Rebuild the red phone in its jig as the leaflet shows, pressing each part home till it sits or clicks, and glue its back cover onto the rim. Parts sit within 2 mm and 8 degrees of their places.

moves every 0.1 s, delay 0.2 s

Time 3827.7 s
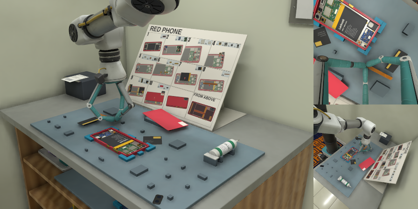C520 R472602472505600495429507570002t500495666i509503667m492503667e499498395

hold
R499496495
R501493488
R505493472501500501500
R509496457
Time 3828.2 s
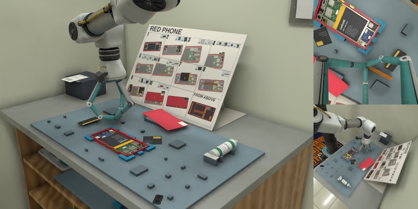C520 R472601472505600495429507570002t500495666i508503667m492503667e500497395

R513499443502501502500
R514500438502501502500
R514500437502501503500
R513501440502501502500e516488442
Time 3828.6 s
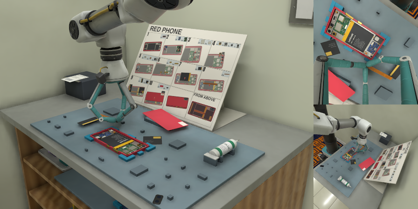C520 R475599461504600496429505570002t500495666i508503667m492503667e506496383

R511503448501501502500
R509505458501501501500
R505508473
R502510486
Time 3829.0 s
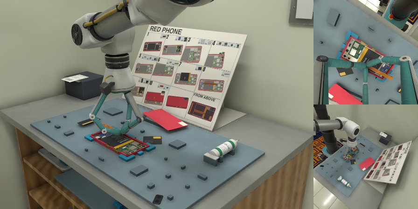C520 R480599441501600499429501571002t500495666i508503667m492503667e512493363

R499508495
hold
hold
R499501499500500500500
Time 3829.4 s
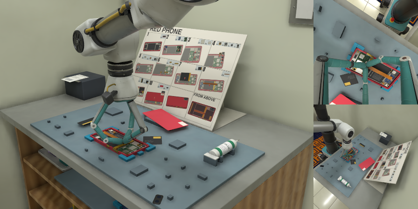C520 R482602434500600500430500571002t500495666i508503667m492503667e512492356

hold
hold
hold
hold
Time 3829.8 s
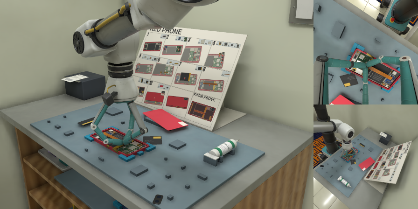C520 R482602434500600500430500571002t500495666i508503667m492503667e512492356

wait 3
R498501500499500500500
R498503500
R498504500
R498505500
hold
Rt500501500i496498498m504499498
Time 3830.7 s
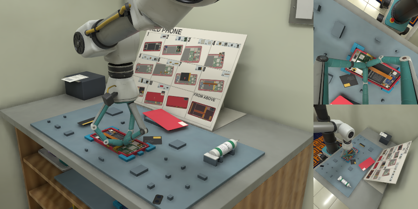C520 R482603434500600499430501571002t500495666i508503667m492503667e512493357

Ri498499500m501500500
R498501499t500499500i501500500m499500500
Rt500498500i501501500m499501500
Rt500497500i502501500m498501500
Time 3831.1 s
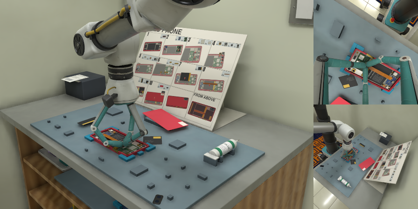C520 R481604434500600499430501571002t500495666i508503667m492503667e512493357

Rt500497500i503502500m497502500
Rt500494500i506503500m495503500
Rt500493501i507505500m495503500
Rt500494501i506505500m497503500
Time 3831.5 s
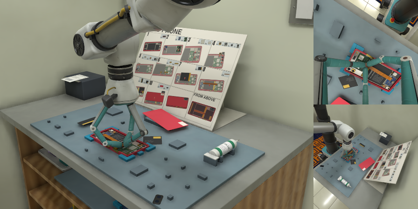C520 R481604434500600499430501571008t500492666i510505667m490504667e512493357

Ri502503500
Ri498500500
hold
Ri498499500
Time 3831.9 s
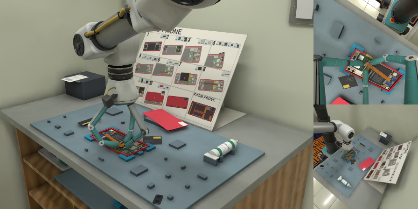C520 R481604434500600499430501571022t500484667i517510667m486508667e512493357

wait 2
R499499500
R499497500
R499493500
R498491499
